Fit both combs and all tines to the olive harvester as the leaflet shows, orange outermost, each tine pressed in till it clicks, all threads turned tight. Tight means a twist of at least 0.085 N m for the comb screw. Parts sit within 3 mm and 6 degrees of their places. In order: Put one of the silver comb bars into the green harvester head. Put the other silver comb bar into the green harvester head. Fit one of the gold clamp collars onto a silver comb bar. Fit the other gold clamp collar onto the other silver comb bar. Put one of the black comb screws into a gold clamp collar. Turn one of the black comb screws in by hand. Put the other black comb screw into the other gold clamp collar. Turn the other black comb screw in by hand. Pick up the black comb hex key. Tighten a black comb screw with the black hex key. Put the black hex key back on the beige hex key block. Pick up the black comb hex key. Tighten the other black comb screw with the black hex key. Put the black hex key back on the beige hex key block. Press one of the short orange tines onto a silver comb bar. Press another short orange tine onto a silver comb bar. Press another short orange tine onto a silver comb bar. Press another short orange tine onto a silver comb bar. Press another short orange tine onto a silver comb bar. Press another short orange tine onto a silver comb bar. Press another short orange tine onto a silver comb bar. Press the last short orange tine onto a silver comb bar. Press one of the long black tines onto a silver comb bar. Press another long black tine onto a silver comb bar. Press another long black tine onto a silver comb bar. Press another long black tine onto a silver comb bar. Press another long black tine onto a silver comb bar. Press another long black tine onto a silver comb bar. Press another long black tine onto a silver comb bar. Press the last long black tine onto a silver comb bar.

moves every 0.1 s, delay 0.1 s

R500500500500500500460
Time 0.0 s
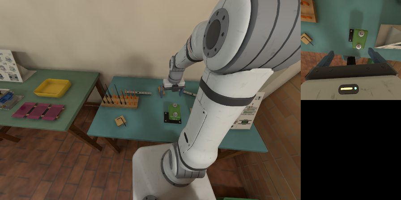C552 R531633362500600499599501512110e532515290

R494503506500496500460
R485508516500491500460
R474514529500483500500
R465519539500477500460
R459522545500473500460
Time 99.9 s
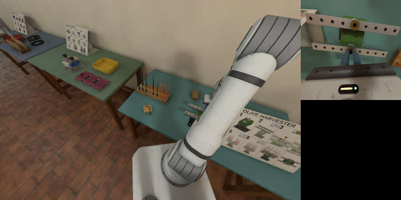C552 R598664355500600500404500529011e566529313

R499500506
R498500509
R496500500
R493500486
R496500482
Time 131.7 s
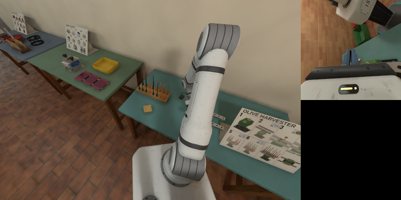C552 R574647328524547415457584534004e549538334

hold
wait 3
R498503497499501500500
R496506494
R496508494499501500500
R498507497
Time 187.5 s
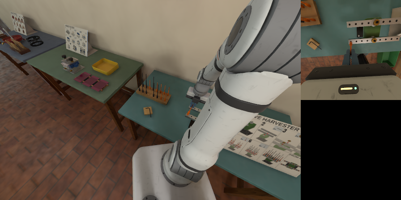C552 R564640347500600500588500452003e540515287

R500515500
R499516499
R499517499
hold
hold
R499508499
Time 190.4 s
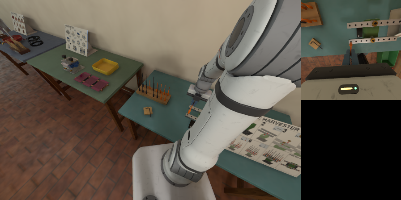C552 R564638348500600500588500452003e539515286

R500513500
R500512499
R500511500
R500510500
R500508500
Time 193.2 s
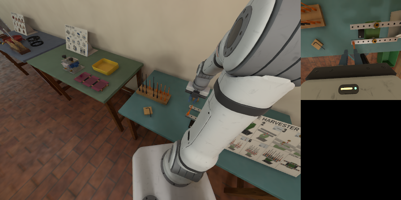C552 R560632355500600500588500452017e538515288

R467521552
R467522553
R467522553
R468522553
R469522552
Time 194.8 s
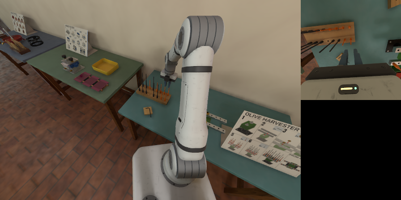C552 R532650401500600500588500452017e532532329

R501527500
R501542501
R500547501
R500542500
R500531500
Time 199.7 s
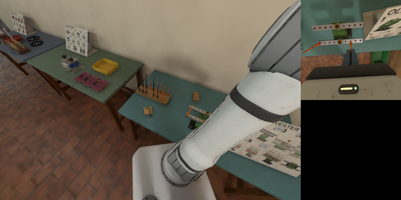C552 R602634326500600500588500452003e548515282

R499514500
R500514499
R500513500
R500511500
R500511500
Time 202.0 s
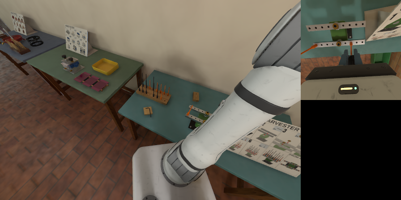C552 R602642326500600500588500452017e552516285

hold
R500492500
R500478500
R494470508
R484471524
R473484541
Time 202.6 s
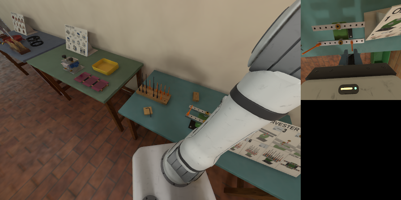C552 R599633330500600500588500452017e546515282

R466498552
R462510555
R462514556
R461514556
R461514557
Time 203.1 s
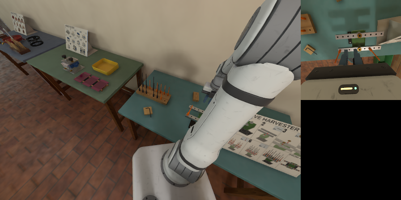C552 R581635356501600499588499452017e546517294

R462514557
R462514557
R462514557
R461514557
R461514557
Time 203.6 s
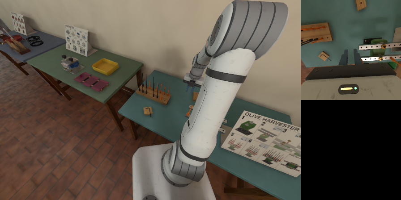C552 R562642384501600499588499452017e544525315

R461514556
R462514556
R463514555
R469512547
R478509533
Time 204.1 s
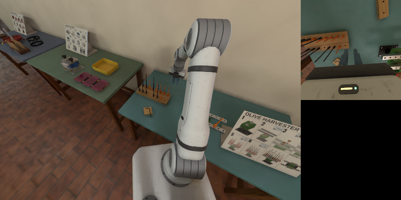C552 R544648411501600499588499452017e538537334

R487505520
R493502511
R497501506
R499500502
hold
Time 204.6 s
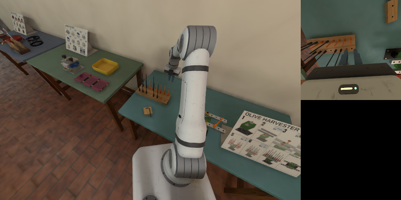C552 R540650417500600500588500452017e536541339

hold
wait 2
R500513500
R500527500
R500543500
R500547500
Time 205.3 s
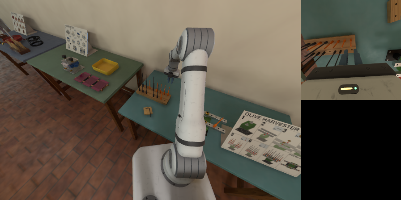C552 R540659417500600500588500452017e536545342

R500543499
R500531500
R500516500
hold
hold
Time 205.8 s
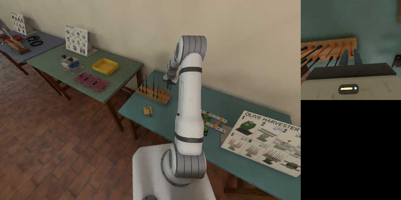C552 R540673417500600500588500452017e536551348

hold
R500500500
R500500500500500500482
hold
hold
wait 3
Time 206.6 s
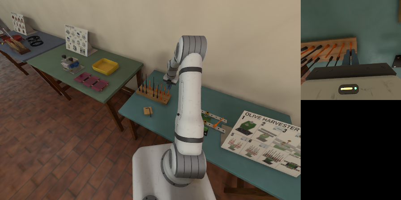C552 R540673417500600500588500452003e536551348

R500492499
R501479499
R502462497
R505447493
R511441485
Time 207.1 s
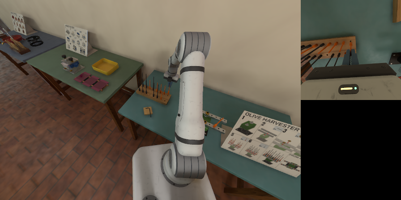C552 R541660415500600500588500452003e536544342

R519442476
R527451466
R532461459
R536472453
R539481449
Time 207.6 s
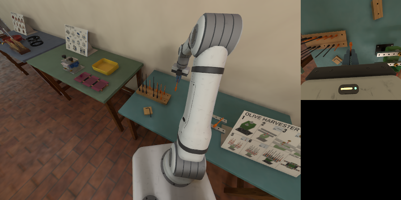C552 R554637399500600501588500452003e541528321

R541488447
R541494446
R541497446
R542499446
R542500446
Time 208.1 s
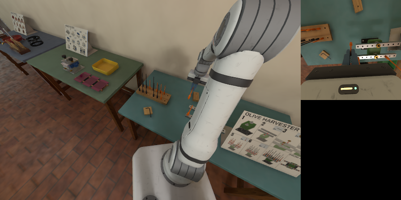C552 R574633372500600501588501452003e546520302

R542500446
R542500446
R542500446
R542500445
R542500446
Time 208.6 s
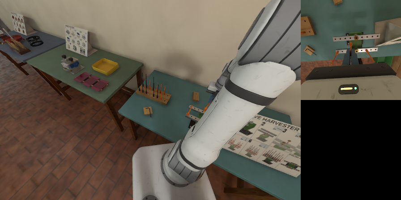C552 R594633345499600501588501452003e548516289

R542499446
R541500447
R535500455
R525500468
R515500481
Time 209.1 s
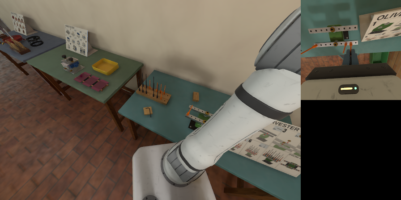C552 R612633322500600501588501452003e551516282

R508501490
R505501495499500500500
hold
hold
hold
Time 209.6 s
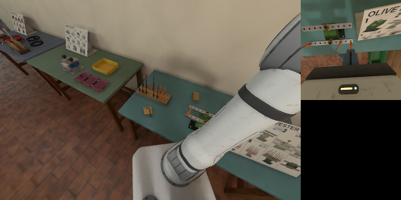C552 R614633319500600500588500452003e553516282

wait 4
R499505500
R499510499
R499514499
R500514500
R500514500
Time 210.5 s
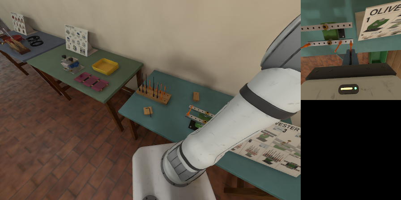C552 R614637319500600500588500452003e555517283

R500513500
R500512500
R500511500
R500510500
R500508500
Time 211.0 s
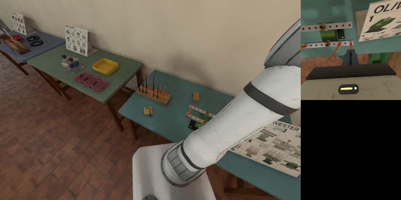C552 R614643319500600500588500452003e559518286

R499507500
hold
hold
R499502500
R499497500
R499496500
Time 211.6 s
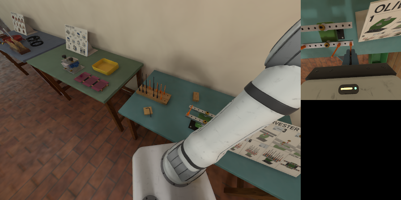C552 R614643319500600500588500452003e558518285

hold
hold
R500497500500500500514
hold
hold
hold
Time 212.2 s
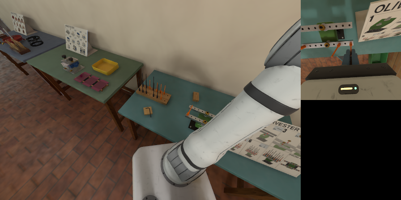C552 R614643319500600500588500452014e558518285

hold
hold
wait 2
R500492500
R500478500
R492466507
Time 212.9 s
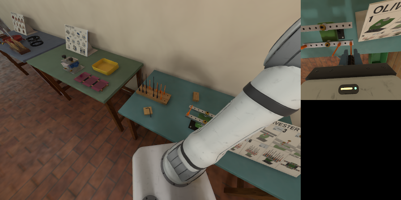C552 R614639319500600500588500452017e556517284

R479464519
R466475533
R457493542
R452508547
R449514549
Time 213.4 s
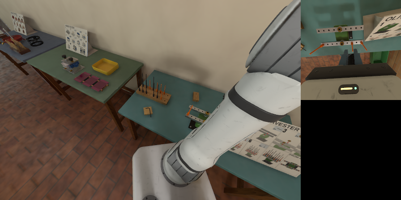C552 R598630335501600500588499452017e545515283

R448514549
R449514548
R449514548
R449514548
R449514549501500501500
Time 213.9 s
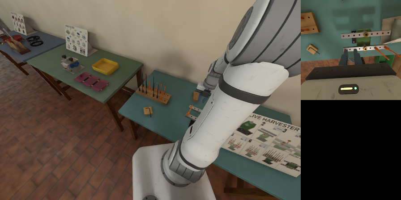C552 R573637359501600499588499452017e544517295

R449514548
R449514549
R449514549
R449515549
R449515548
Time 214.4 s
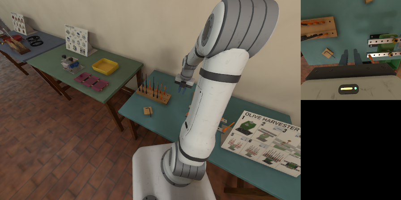C552 R548643383501600499588499452017e538523314

R450514547
R451514547
R458512540
R469509529
R481505517
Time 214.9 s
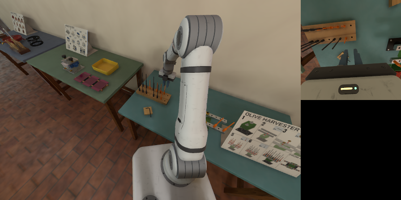C552 R526649403501600499588499452017e530533330

R490503509
R495502505
hold
hold
hold
hold
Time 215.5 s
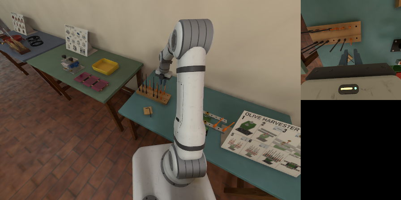C552 R523650406500600500588500452017e528535332

hold
R501512500
R501527500
R501543499
R500548500
R500542499
R500531500501500501500
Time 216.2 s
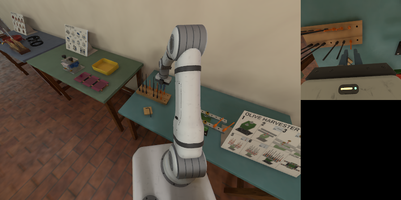C552 R523667406500600499588499452017e528543341

R500515500
R501505499
hold
hold
hold
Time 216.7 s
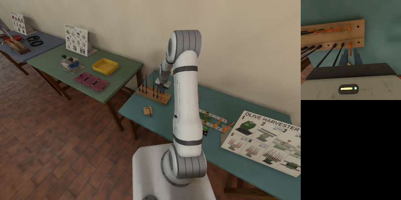C552 R524673405500600500588501452017e528545343

R499500500500500500482
hold
hold
hold
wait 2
R501492500
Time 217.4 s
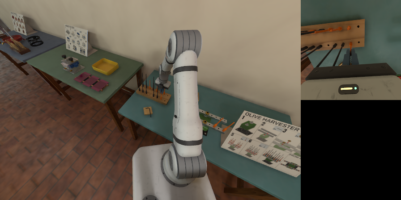C552 R523673405500600500588500452003e528545343

R501478500
R504460495
R510446487
R519442477
R527446468
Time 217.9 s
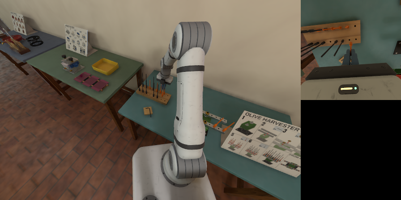C552 R527653401499600501588501452003e530534330

R532453461499500499500
R536458456
R537460454
R538461454
R538461454
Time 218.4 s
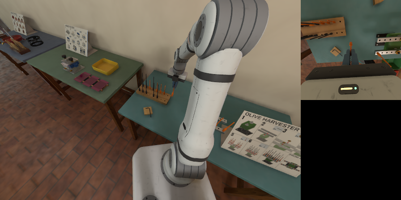C552 R544631380500600501588501452003e536519304

R538462454
R539463453
R540467452
R541477450
R543491449
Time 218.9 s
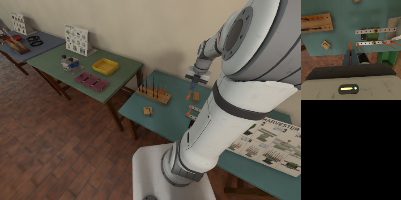C552 R564615357499600501588501452003e536514279

R538513454
R529537466
R517547479
R509540491
R503525497
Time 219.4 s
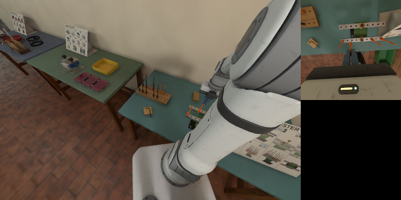C552 R576629342500600500588501452003e538514278

R501513499
R500507500
hold
hold
hold
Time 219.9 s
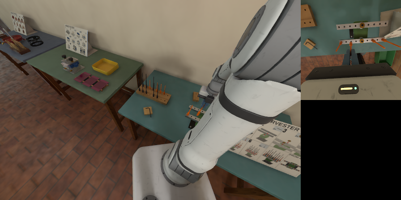C552 R576633342500600500588500452003e539514281

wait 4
R499506497
R498512495
R498515495
R500514498
R500514499
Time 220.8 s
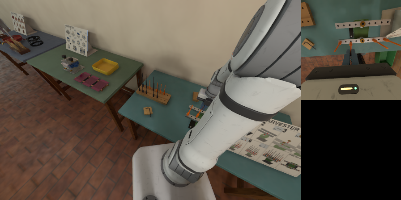C552 R576638340500600500588500452003e541514283

R500513500
R500512500
R500512500
R500516500
R500511501
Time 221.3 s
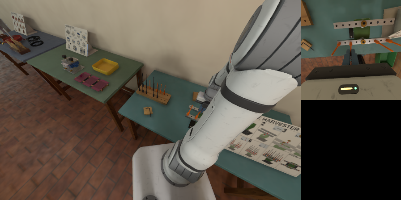C552 R576643340500600500588500452003e543515287

R499506499
hold
hold
R499507499
R499508499
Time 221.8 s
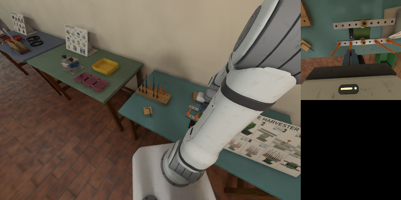C552 R576643341500600501588500452003e544515288

hold
hold
R499502500
R499498499
R499497499
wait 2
